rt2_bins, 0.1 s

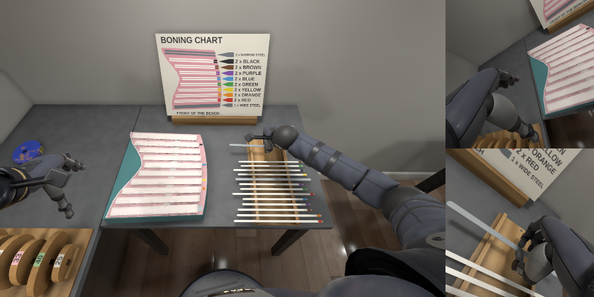R 569 -289 811, 3 0 -100, 97 -23 3, 0, tips 18 36 105, 19 56 107, 7 43 67, -10 41 60, -21 41 54. L 400 268 1034, 0 0 -100, -100 0 0, 96, tips 15 12 123, 21 -106 124, 4 -106 125, -13 -107 122, -28 -104 102. Base. Head -13 53. Camera 121 -17 1469, 58 -13 -80, -22 -98 0

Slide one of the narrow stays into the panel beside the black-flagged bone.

0 139 142 129 129 129 126 255 128 128 128 128 128 128 128 128 128 128 128 128 128 128 128 128 128 128 128 128 128 0 128 128 128 128 128 128 128 128 128 128 128 128 128 128 128 128 128 128 128 128
